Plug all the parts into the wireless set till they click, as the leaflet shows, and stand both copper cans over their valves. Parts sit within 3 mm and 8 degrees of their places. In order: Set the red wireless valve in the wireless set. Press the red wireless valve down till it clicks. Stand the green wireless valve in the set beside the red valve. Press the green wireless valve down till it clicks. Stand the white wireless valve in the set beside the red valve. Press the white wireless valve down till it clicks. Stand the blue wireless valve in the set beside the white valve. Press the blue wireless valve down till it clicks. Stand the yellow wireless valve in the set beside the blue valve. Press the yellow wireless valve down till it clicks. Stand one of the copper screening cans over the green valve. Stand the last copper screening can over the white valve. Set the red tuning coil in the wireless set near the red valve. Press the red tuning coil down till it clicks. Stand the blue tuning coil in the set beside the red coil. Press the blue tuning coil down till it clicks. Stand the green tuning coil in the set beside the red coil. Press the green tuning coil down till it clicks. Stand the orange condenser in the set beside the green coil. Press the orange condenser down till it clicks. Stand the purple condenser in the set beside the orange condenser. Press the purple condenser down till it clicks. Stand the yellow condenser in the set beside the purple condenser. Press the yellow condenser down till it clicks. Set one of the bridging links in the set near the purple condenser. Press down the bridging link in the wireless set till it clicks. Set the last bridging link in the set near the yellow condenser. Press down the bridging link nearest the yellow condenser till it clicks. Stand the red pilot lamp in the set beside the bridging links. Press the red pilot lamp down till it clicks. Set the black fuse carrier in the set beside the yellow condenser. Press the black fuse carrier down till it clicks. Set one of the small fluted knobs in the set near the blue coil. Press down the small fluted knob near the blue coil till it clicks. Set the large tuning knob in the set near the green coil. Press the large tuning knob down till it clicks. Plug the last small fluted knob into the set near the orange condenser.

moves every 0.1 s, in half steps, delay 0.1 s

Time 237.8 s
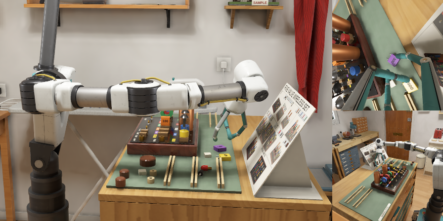C514 R552617634479584550533554423067t500554654i529517699m472517700e483568568

R492540513e497518500
R492540513
R494534512
R493526510
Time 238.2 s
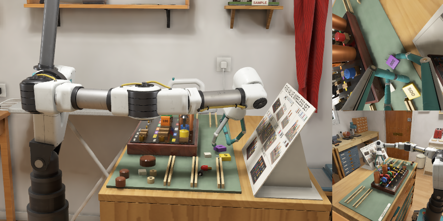C514 R551623636478584550533555423067t500554654i529517699m472517700e483571567

R496518508
hold
hold
R497498502
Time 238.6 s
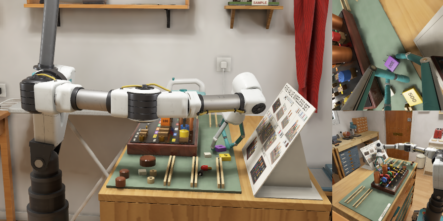C514 R550626637478584550533555423067t500554654i529517699m472517700e483572567

hold
hold
Ri484491502m517490501
hold
Ri483490500m517490500
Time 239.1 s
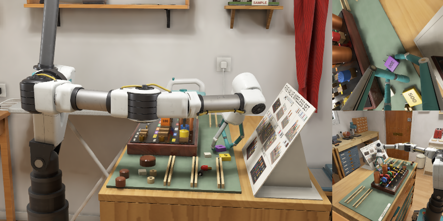C514 R550627637478584550533555423057t500554654i523513701m478512701e483572567

Ri478490496m522490496
Ri475491495m524492495
Ri476494495m524495495
Ri476497495m524499495
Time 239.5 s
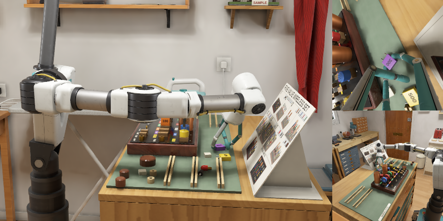C514 R550627637478584550533555423052t500554654i522506704m479505703e483572567

hold
Rm524498494
hold
hold
R497478502500504500500
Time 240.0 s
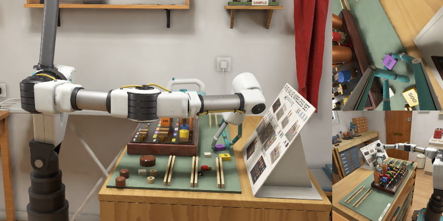C514 R550626637478584550533555423053t500554654i522507704m479506704e483572567

R498456501499510506500
R498422501497532517500
R497396500494556529500
R497376500493580542500
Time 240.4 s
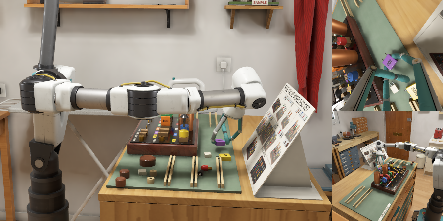C514 R551619637479583552522556420053t500554654i522507704m479506704e483570567

R496368498493594552500
R493370497496602560500
R486378501497604564500
R468390503499604567500e470456452
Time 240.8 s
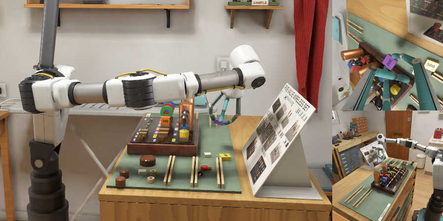C514 R551599637484580559465551422053t500554654i522507704m479506704e481561563

R449406507500604572500e459458436
R427426511501602573500
R412446514503600576500
R401466517506598577500
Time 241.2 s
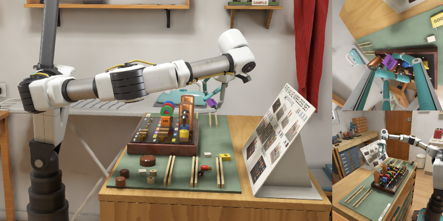C514 R543584638491575566413526458053t500554654i522507704m479506704e474554554

R394480520508596580500
R389492521510594582500
R388500522512592585500
R385506521513590587500e414500422
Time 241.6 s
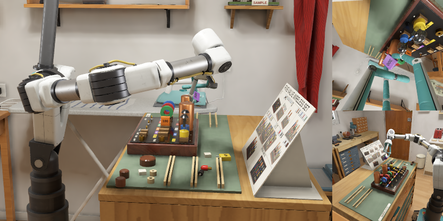C514 R527580642497569573402485511053t500554654i522507704m479506704e462552538

R383512523516588587500e413496427
R383520523518582586500
R389530524518576583500
R410548518516566577500
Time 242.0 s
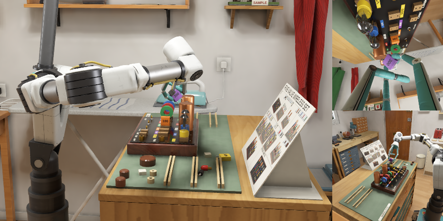C514 R509582645503562579435442549053t500554654i522507704m479506704e448552526

R436566514516558570500
R461590508515554565500
R480606502516550563500
R488598501512538548500
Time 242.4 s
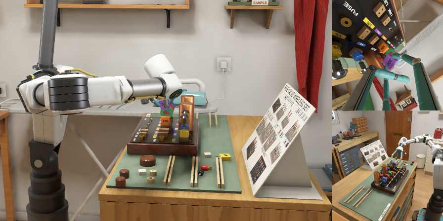C514 R500594647508556582481420557053t500554654i522507704m479506704e438555520

R494580502508522529500
R497548502
hold
hold
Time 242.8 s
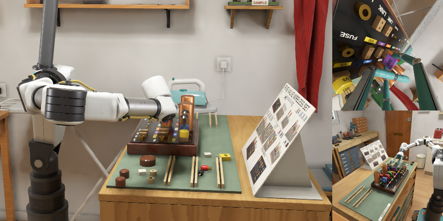C514 R499606647509553584502416553053t500554654i522507704m479506704e436561517

R497500502
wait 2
R500500503500502500500
R500504503504504499500
R500508503507504500500
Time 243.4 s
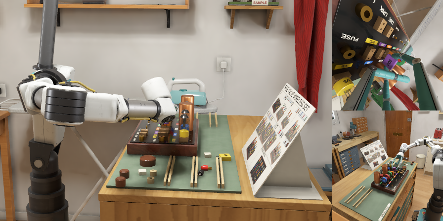C514 R499606647509553584502416554053t500554654i522507704m479506704e436562517

R498508501
R498508501
R500506503
R498508504
